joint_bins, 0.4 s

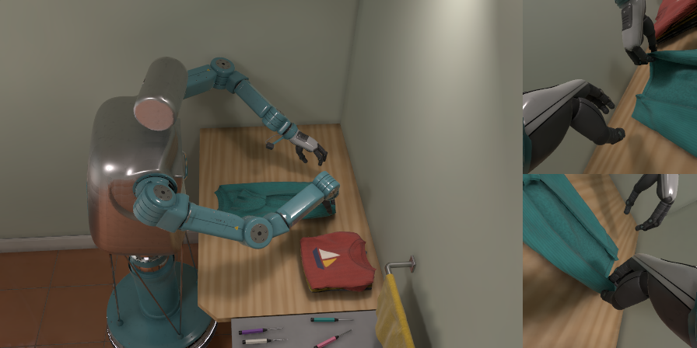R joints 69 7 -46 57 -126 70 130, 649 -54 826, 21 -18 -96, 25 96 -12, 0, tips 16 42 122, 20 57 124, 5 57 124. L joints 89 44 -95 100 34 -41 49, 625 150 872, 31 1 -95, -82 50 -27, 43, tips 15 -18 124, 21 -76 126, 4 -76 125. Torso joints 245. Base. Camera 221 -1229 2220, 11 70 -71, 99 -14 2

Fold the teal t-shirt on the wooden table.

135 118 118 123 115 131 138 0 128 128 128 128 128 128 128 128 128 128 128 128 128 128 128 128 115 128 128 128 128 128 128 128 128 128 128 128 128 128
